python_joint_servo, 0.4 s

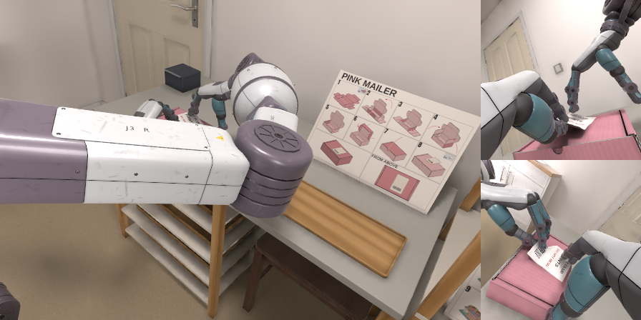R joints 102 37 -81 81 113 -58 -57, 785 -44 107, 0 14 -99, 2 99 14, 119, tips 22 -14 152, 30 129 154, 6 131 155. L joints 48 24 -55 117 -57 -77 85, 703 32 101, 81 7 -58, -53 -30 -79, 0, tips 21 -50 152, 29 -64 154, 6 -61 154. Torso joints 417. Base. Camera 135 -665 641, 64 47 -60, 64 -76 9
right.servo_j([1.774, 0.641, -1.411, 1.420, 1.974, -1.008, -0.990])
right.gripper.move(0.119)
right.move_thumb(0.022, -0.014, 0.152)
right.move_index(0.030, 0.129, 0.154)
right.move_middle(0.006, 0.131, 0.155)
left.servo_j([0.836, 0.416, -0.966, 2.041, -0.987, -1.339, 1.488])
left.gripper.move(0.000)
left.move_thumb(0.021, -0.050, 0.152)
left.move_index(0.029, -0.064, 0.154)
left.move_middle(0.006, -0.061, 0.154)
torso.move(0.417)
base.move(0.000, 0.000, 0.000)

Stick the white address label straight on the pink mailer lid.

right.servo_j([1.760, 0.619, -1.430, 1.393, 1.976, -0.987, -1.013])
left.servo_j([0.836, 0.416, -0.964, 2.035, -0.982, -1.338, 1.489])
left.move_thumb(0.022, -0.057, 0.150)
left.move_index(0.030, -0.057, 0.152)
left.move_middle(0.006, -0.059, 0.153)
